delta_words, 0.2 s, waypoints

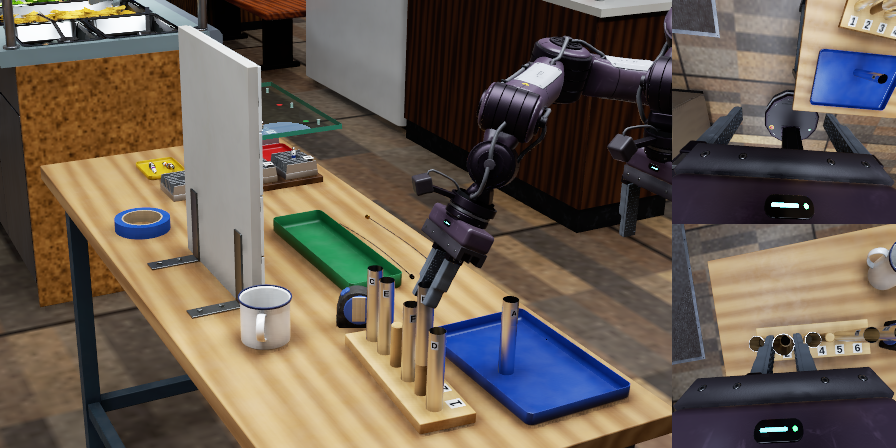R 136 700 1444, -42 89 -16, -36 0 93, 24. L 421 568 1327, 0 100 0, -45 0 89, 110. Camera 1682, 0 38 93, 100 -1 0

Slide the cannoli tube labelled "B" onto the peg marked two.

R left 1 down 27 near 1 tipaway 0 close 10 L right 0
